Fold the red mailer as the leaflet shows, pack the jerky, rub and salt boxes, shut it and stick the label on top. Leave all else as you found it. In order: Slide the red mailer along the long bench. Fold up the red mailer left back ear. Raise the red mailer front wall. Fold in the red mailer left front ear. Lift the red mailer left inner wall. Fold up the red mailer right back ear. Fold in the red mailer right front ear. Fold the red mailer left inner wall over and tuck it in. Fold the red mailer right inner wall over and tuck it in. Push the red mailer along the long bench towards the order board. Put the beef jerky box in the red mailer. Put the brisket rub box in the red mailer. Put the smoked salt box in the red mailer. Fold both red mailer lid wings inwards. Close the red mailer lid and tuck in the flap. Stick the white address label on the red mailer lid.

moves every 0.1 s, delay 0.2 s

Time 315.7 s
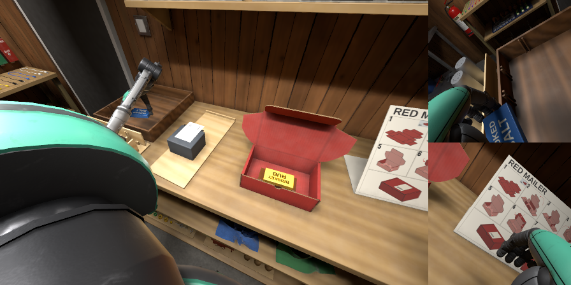C544 R618601270511596527536471589072t515503625i521590626m504590625r488591622l472592608e601540150 L415604406497600501599503487081t516500625i521404626m504404625r487405622l473408608e430573321 E540542

B507493556
Li499505501m500504500r501501500 B506494548
B504495538
B503497527
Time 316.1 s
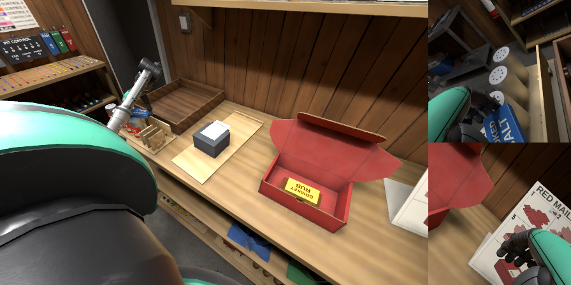C544 R618601270511596527536471589072t515503625i521590626m504590625r488591622l472592608e602540151 L415604406497600501599503487081t516500625i521404626m505404625r486406622l473408608e429573321 E540542

B502498515
hold
hold
hold
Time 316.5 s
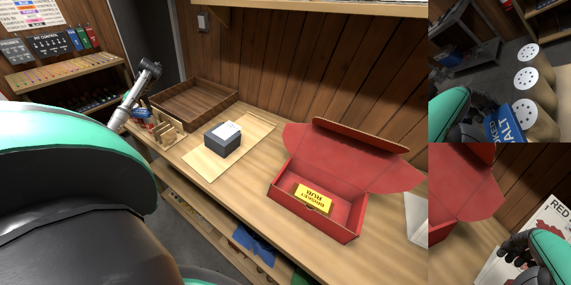C544 R618602270511596527536471589072t515503625i521590626m504590625r488591622l472592608e603540153 L415604406497600501599503487081t516500625i521403626m504404625r486405622l473407608e427573320 E540542

L524491501511497493500
L549484503522494485500
L557481503526492483500
L557481503526492482500
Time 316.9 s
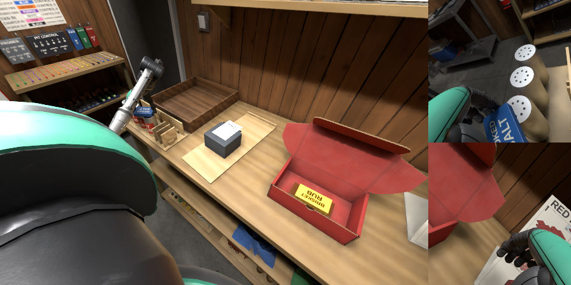C544 R618601270511596527536471589072t515503625i521590626m504590625r488591622l472592608e604540153 L422602407504599512599497490081t516500625i521403626m504404625r486405622l473407608e428574318 E540542

L557482503525492482500
L556484502524494483500
L550491491518506489500e511521480
L542498479510518497500e495519475
